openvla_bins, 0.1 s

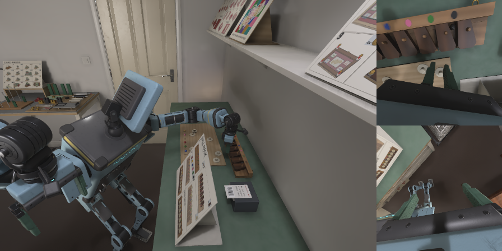R -316 206 459, 0 86 51, -47 45 -76, 110. L 243 147 1124, 1 86 51, -34 49 -80, 21. Base. Camera 793, 0 -86 -51

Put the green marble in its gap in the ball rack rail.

128 128 128 128 128 128 255 108 123 137 129 119 124 78 128 128 128
